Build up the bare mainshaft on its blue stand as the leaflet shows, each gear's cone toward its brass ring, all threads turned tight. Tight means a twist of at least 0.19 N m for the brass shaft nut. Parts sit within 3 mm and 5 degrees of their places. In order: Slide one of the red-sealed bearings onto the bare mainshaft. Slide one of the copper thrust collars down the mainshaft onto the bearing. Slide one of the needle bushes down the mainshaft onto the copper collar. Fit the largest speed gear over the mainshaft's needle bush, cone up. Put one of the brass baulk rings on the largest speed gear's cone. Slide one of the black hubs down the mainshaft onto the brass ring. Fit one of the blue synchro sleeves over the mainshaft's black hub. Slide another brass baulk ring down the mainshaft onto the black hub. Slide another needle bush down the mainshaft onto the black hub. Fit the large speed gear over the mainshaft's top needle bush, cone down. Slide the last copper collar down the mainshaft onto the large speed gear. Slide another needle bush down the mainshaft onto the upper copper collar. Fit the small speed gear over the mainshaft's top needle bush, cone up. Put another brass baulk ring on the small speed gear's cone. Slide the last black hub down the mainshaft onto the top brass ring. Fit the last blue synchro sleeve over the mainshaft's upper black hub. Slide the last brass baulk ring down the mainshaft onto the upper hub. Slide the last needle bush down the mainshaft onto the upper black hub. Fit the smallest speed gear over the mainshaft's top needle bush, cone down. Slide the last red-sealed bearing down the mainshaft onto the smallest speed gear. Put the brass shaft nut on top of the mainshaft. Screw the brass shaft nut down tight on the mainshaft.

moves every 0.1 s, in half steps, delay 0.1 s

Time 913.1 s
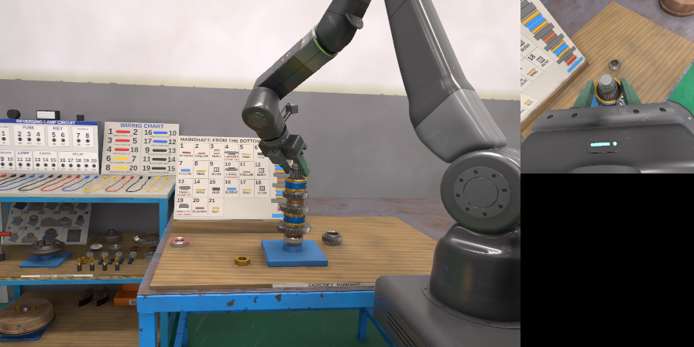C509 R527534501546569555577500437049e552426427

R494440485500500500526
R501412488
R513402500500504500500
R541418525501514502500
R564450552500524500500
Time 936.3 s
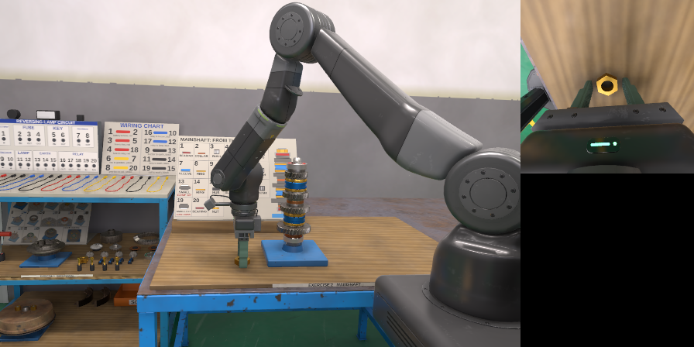C509 R492592484500600500490500599036e520456441

hold
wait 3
R504470500500498500500
R508438502500492500500
R514412504501480502500
R521402505500468500500
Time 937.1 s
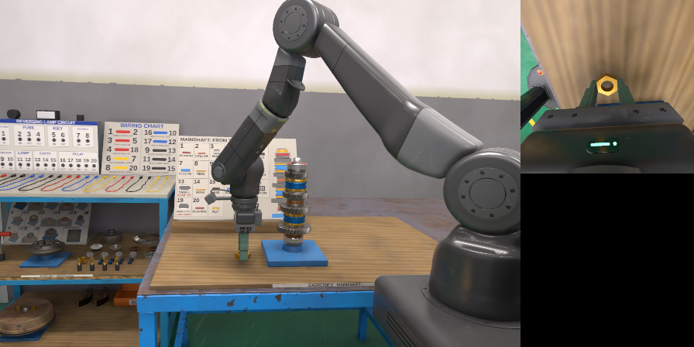C509 R493584484500600500485500599035e525449438

R524402507500462500500
R525406509499460498500
R525412509499460498500
R525416509500460500500
R528418510500460500500
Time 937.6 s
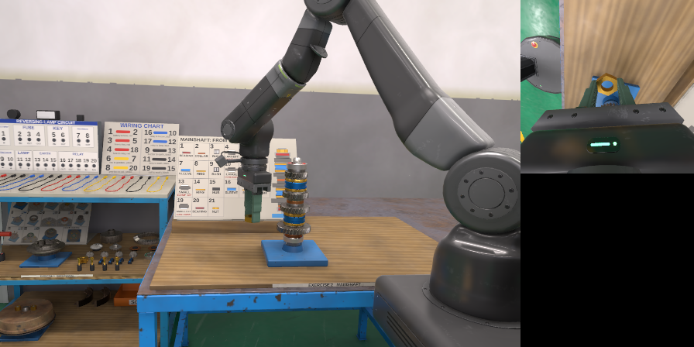C509 R499559487500600500452500588035e538435431

R530420509500460500500
R530420509500462500500
R531420511500462500500
R532420512500460500500
R534420513499460498500
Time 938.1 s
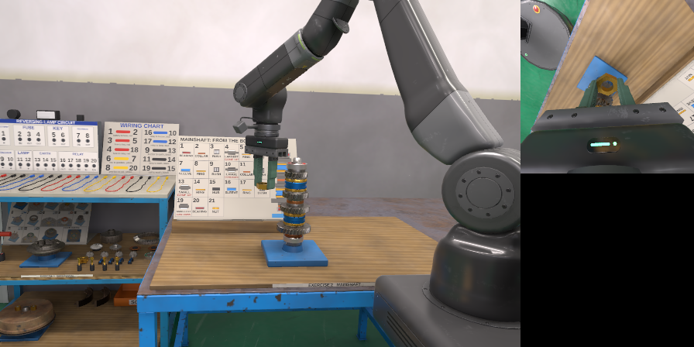C509 R506538490499600500423499564035e550426425

R539420518499460498500
R545422521500462500500
R558438528500464500500
R567458532500468500500
R561488528500478500500
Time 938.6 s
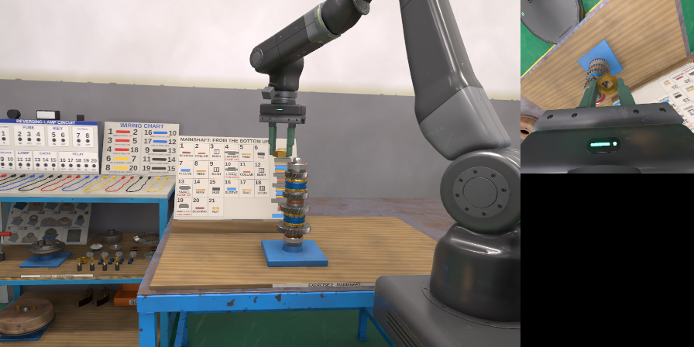C509 R516521495499600500407499537035e558422422

R546510523500480500500
R525514512502452499500
R509506504502418499500
R503498496502398499500
R501498497500394500500
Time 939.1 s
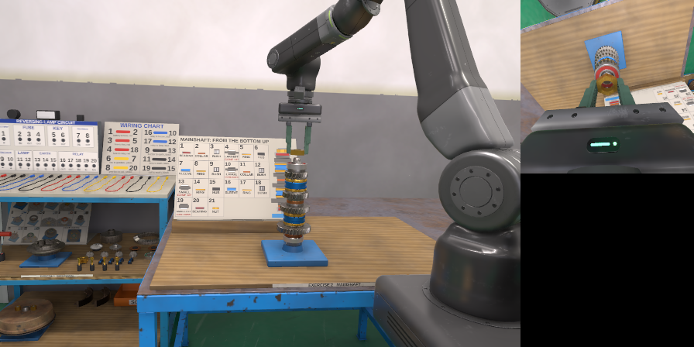C509 R526521500500600500400500496035e562422424

R501498497500394500500
R502498499500396500500
R504498498500394500500
R504498498500394500500
R501498497500394500500
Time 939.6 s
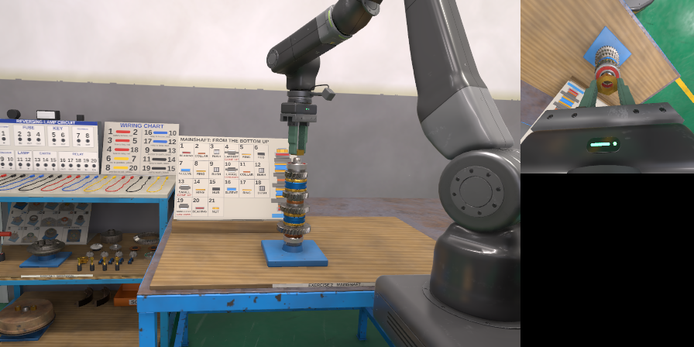C509 R526521500500600500447500415035e562422425

R501498497500394500500
R501498497500394500500
R502498499500394500500
R502496499501394502500
R504498498501394502500
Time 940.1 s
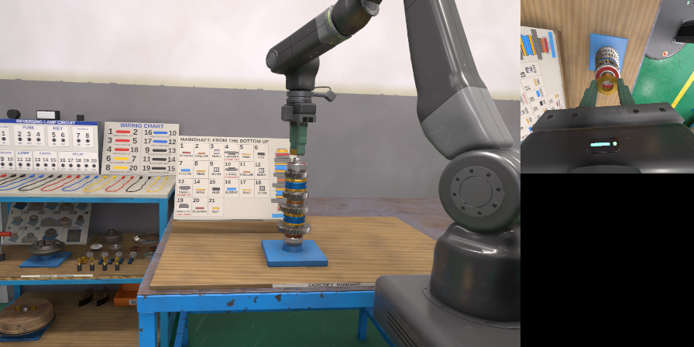C509 R526521500501600499541499409035e561422425

R504498498500396500500
R501498497502396499500
R501498497500394500500
R503498496500400500500
R502498499501438502500
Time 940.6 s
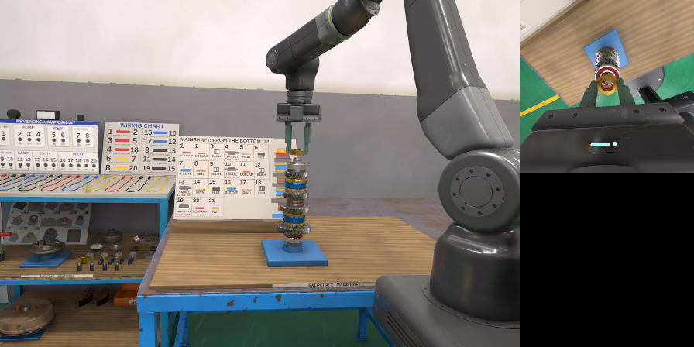C509 R526521500501600500598499482035e561422424

R502496499501476502500
hold
hold
R501504497
R503510496
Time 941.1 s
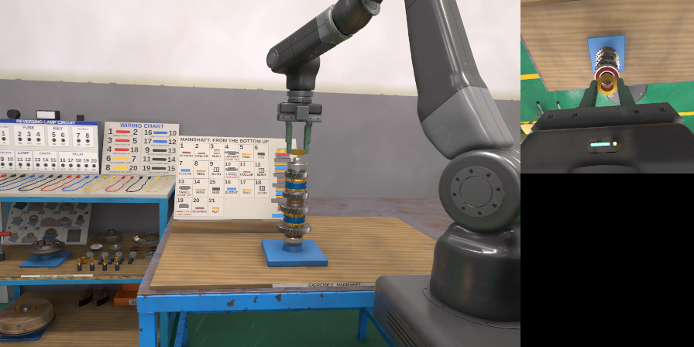C509 R526521500500600500599500511035e561422424

R503514496
R501512497500500500500
R501510497
R502510499
R502508499
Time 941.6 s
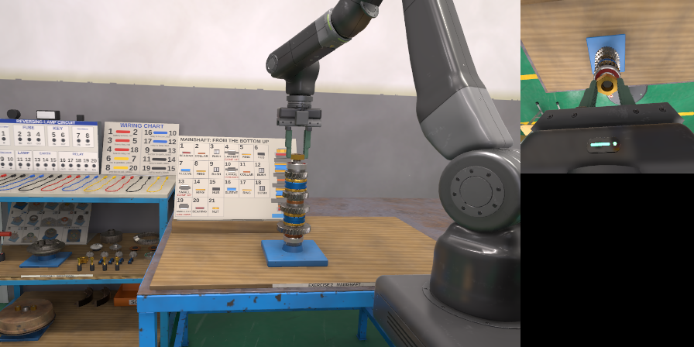C509 R526524500500600500599500511035e561423426

R502504499
hold
hold
R502500499500544500500
R501502497500588500500
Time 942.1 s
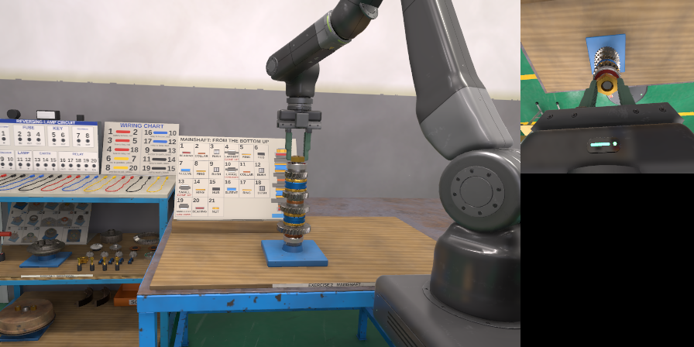C509 R526525500500600500600500499035e560423426

R501502497500606500500
R501502497500606500500
R501502497500606500500
R501502497500608500500
R502502499500608500500
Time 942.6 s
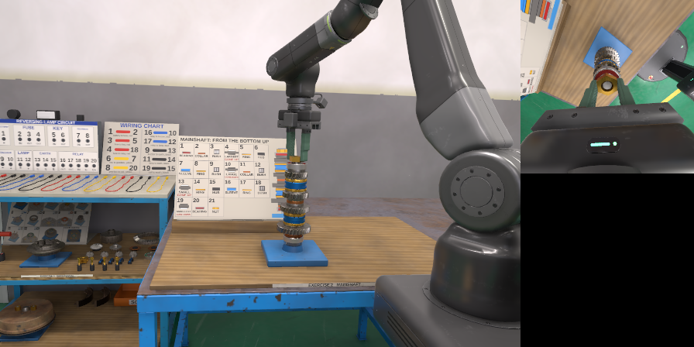C509 R526525500500600500563500422035e560423426

R502502499500606500500
R501502497500606500500
R501502497500608500500
R501502497500608500500
R501502497500608500500
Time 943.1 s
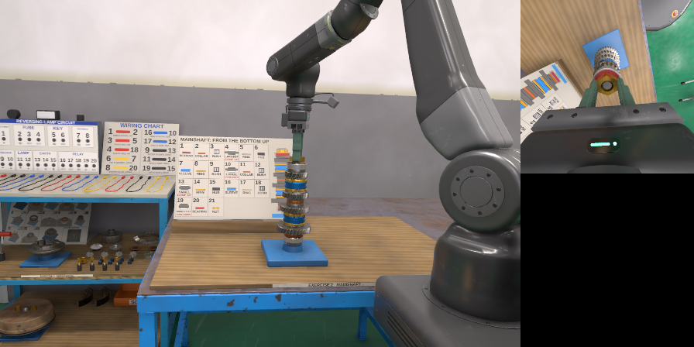C509 R526525500500600500461500408035e561423426

R501502497500606500500
R501502497500606500500
R502502499500608500500
R502502499500608500500
R502502499500608500500
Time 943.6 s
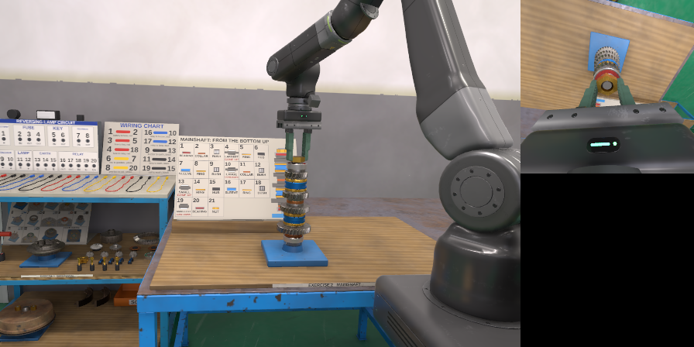C509 R526525500500600500402500482035e561423426

R501502497500606500500
R501502497500606500500
R501502497500608500500
R502502499500608500500
R502502499500606500500
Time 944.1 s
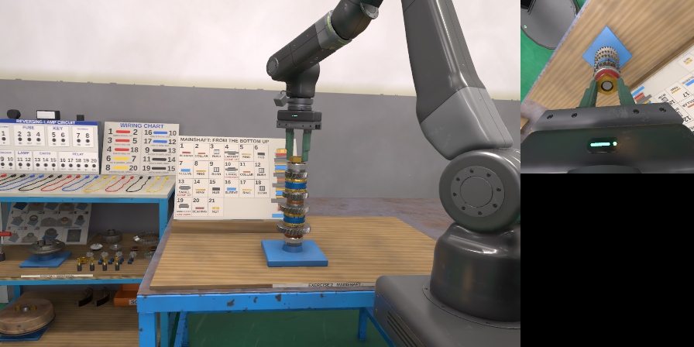C509 R526525500500600500424500565035e560423426

R502502499500606500500
R502502499500608500500
R502502499500608500500
R502502499500608500500
R502502499500608500500
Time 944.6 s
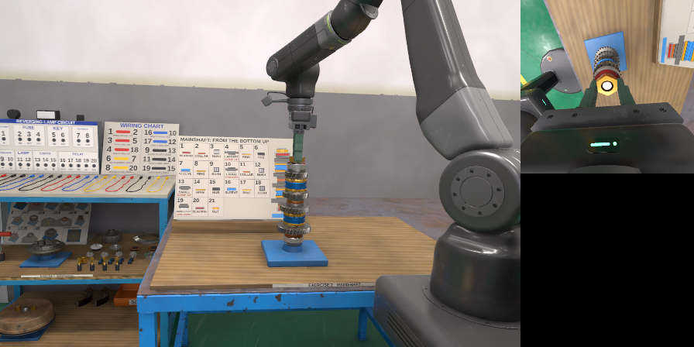C509 R526525500500600500521500598035e560423426

R502502499500600500500
R502500499500562500500
R502500499500524500500
hold
hold
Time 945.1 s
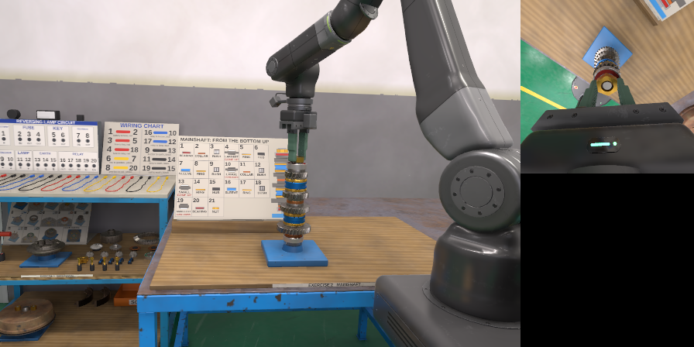C509 R526525500500600500564500577035e560423426

R502502499500500500513
hold
hold
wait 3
R501498497500492500500
R501498497500452500500
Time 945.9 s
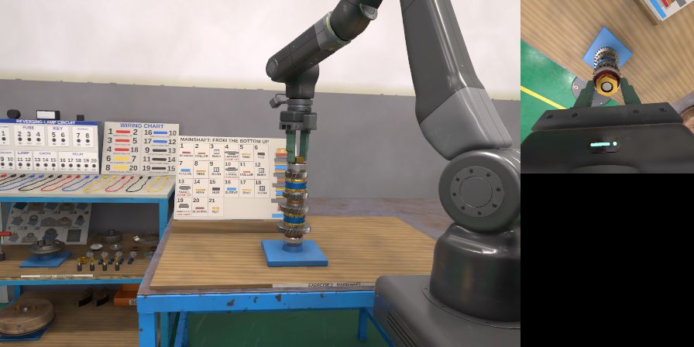C509 R526526500500600500564500577048e560423426

R501498497500412500500
R504498498501392502500
R504498498501386502500
R502498499500386500500
R501498497500386500500
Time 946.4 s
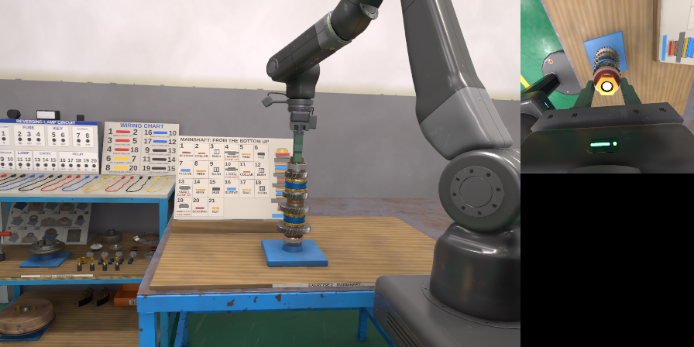C509 R526526500500600500484500599048e560423426

R501498497500386500500
R502498499500386500500
R502498499500386500500
R502498499500388500500
R503498496500388500500
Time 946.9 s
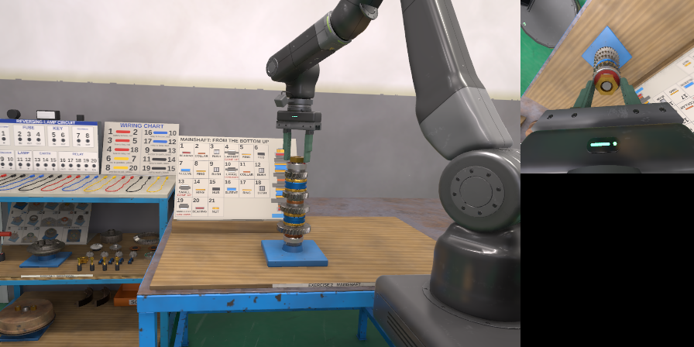C509 R526526500500600500407500536048e560423426

R503500496500386500500
R501500497500386500500
R502498499500386500500
R502498499500386500500
R504498498500386500500
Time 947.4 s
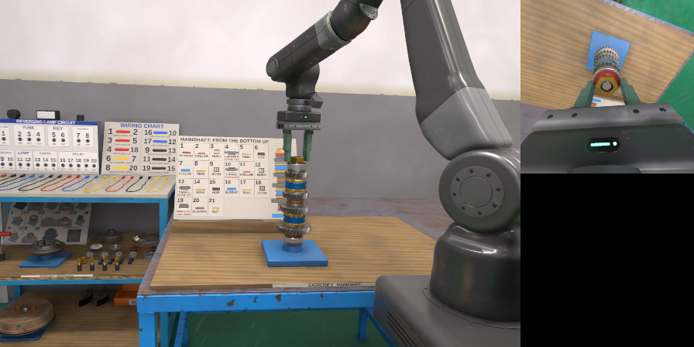C509 R526526500500600500416500446048e560423426

R501498497500386500500
R501498497500386500500
R502500499500388500500
R504500498500396500500
R504498498500432500500
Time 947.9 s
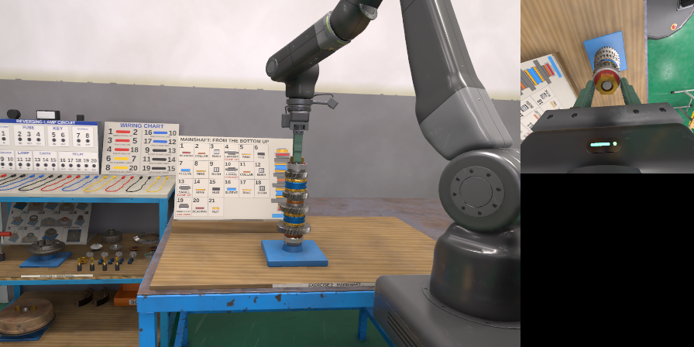C509 R526526500500600499514499401048e560423426

hold
hold
R501498497501500502460
R501498497501500502460
R502498499500500500460
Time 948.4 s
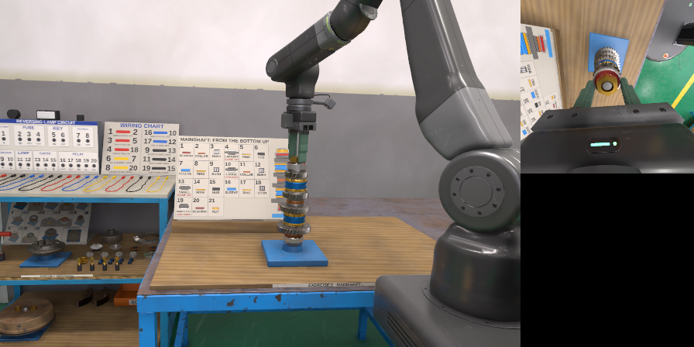C509 R526526500500600500534500406048e560423426

hold
hold
R502500499500500500464
R502500499500508500500
R502500499500548500500
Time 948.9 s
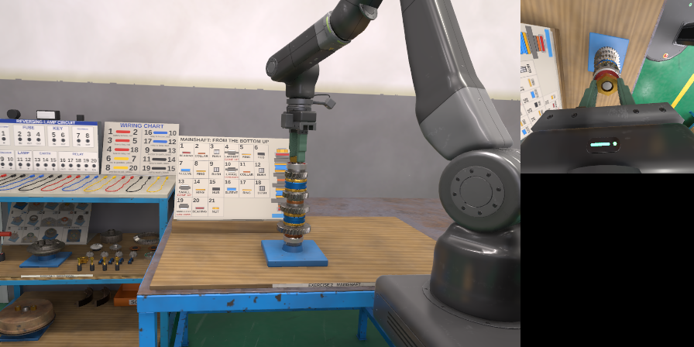C509 R526526500500600499534499406035e560423426

R502500499500588500500
R502500499500608500500
R502500499500614500500
R502500499502614499500
R502500499500614500500
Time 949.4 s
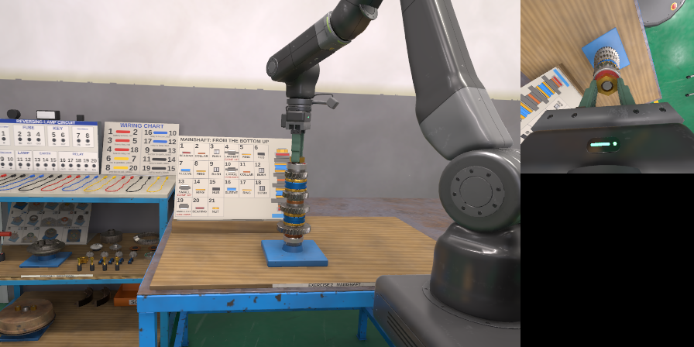C509 R526526500500600499452499412035e560423426

R501500497500614500500
R501500497500614500500
R501500497500614500500
R501500497500614500500
R501500497500612500500
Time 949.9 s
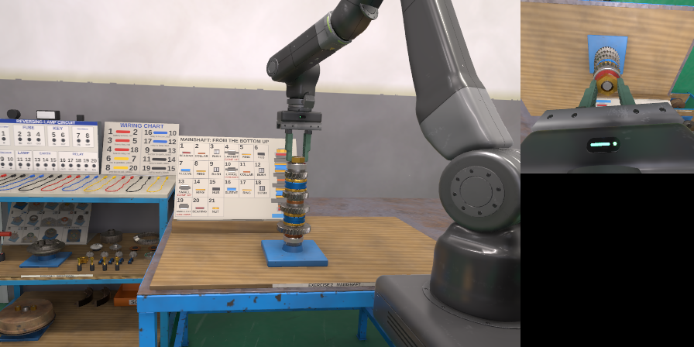C509 R526526500500600500401500487035e560423426

R501500497500612500500
R501500497500614500500
R501500497500614500500
R501500497500614500500
R501500497500614500500
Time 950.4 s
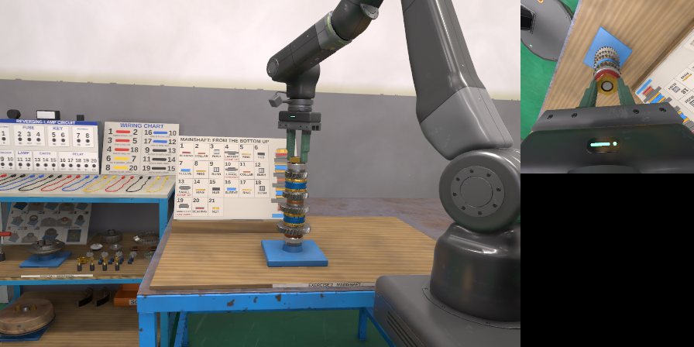C509 R526526500500600500447500585035e560423426

R501500497500614500500
R501500497500614500500
R501500497500614500500
R501500497500606500500
R502500499500566500500
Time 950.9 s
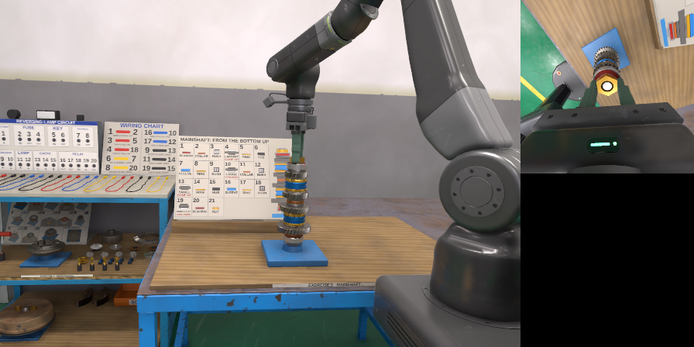C509 R526526500500600500547499588035e560423426

R502500499500526500500
hold
hold
R502498499500498500513
hold
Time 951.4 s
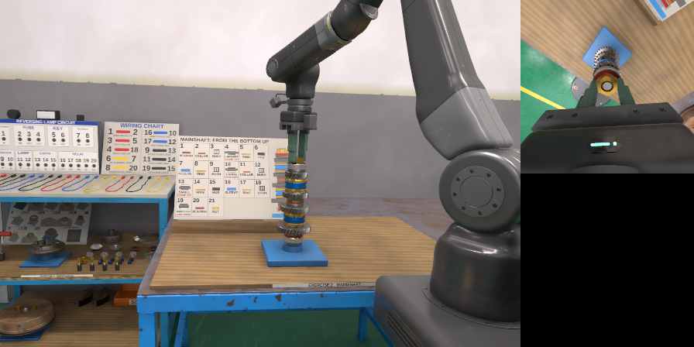C509 R526526500500600500564499577035e560423426

R501500497500500500500
hold
R502498499
hold
R502498499500492500500
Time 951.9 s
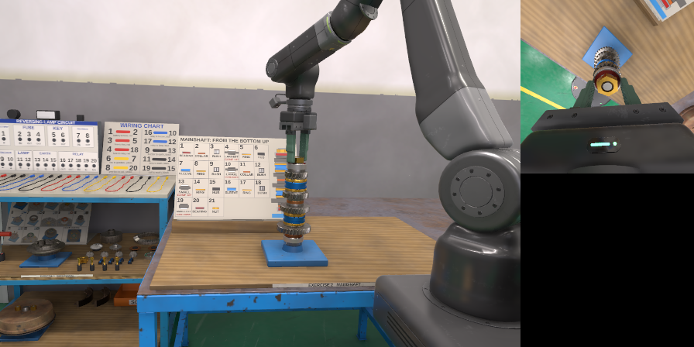C509 R526526500500600500564500577048e560423426

R501500497500454500500
R501498497500412500500
R502498499500390500500
R502498499500386500500
R504498498500386500500
